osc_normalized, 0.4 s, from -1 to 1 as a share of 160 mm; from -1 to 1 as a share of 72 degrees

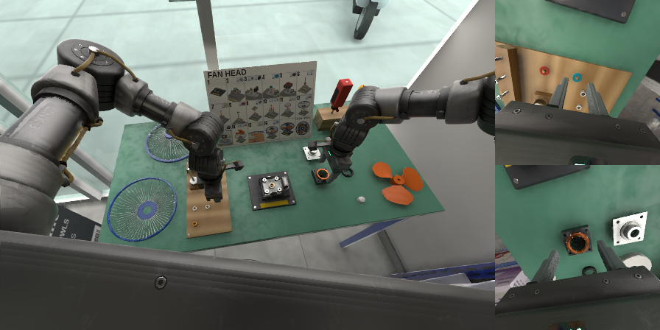R 521 -232 70, 0 0 -100, 97 26 0, 72. L 389 142 59, 0 0 -100, -97 -26 0, 35. Camera 119 8 695, 53 6 -85, 11 -99 0

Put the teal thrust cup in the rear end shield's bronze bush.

[0.000, 0.000, 0.000, 0.000, 0.000, 0.000, -0.31, 0.001, 0.002, -0.048, 0.000, 0.000, 0.000, 0.37]
